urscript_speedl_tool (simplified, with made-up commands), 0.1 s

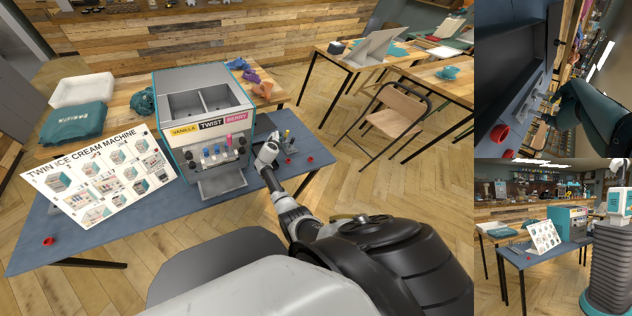R 254 641 579, 81 50 31, -36 0 93, 14, tips 15 26 124, 15 67 125, 6 44 75, -10 40 66, -21 39 60. Base. Head -20 52. Camera 1450, 1 80 60, 100 -1 0

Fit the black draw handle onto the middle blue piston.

speedl(in_tool([0.006, -0.017, 0.111, 0.11, 0.08, 0.07]), a=5)
rq_move(217)
set_thumb([0.000, 0.000, 0.000])
set_index([0.000, 0.000, 0.000])
set_middle([0.000, 0.000, 0.000])
set_ring([0.000, 0.000, 0.000])
set_little([0.000, 0.000, 0.000])
set_base([0.000, 0.000, 0.00])
set_head([0.00, 0.00])
